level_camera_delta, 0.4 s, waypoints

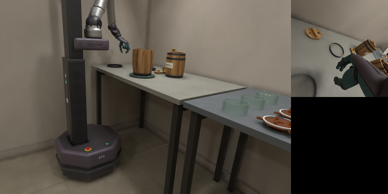R -191 120 1771, -3 100 0, 100 3 -5, 24, tips 15 27 124, 23 66 125, 6 67 125, -10 41 65, -22 40 59. Base. Camera 1073, 2 29 96, 100 -6 0

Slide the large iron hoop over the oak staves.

R469566599501435497501t500500500i501500500m500500500r500499501l501499501 B500499500
